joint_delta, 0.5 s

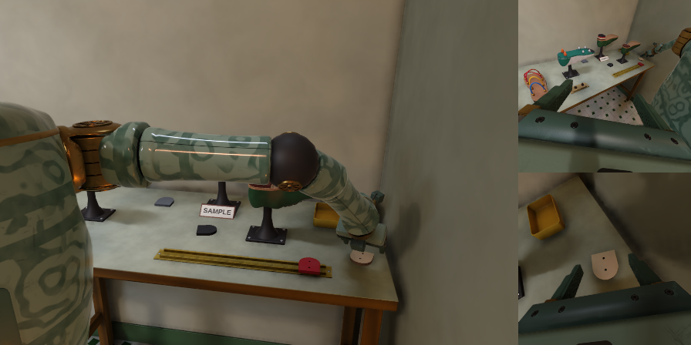R joints 95 132 -131 66 -21 15 -59, -12 -848 58, 32 -61 -73, -89 -45 -2, 82. L joints 57 55 -30 128 -83 67 -51, 405 95 346, 6 -94 -33, -100 -4 -7, 110. Torso joints 284. Base. Camera -555 -99 576, 75 -56 -34, -59 -81 2

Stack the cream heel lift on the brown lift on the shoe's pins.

R531496475488502481502500
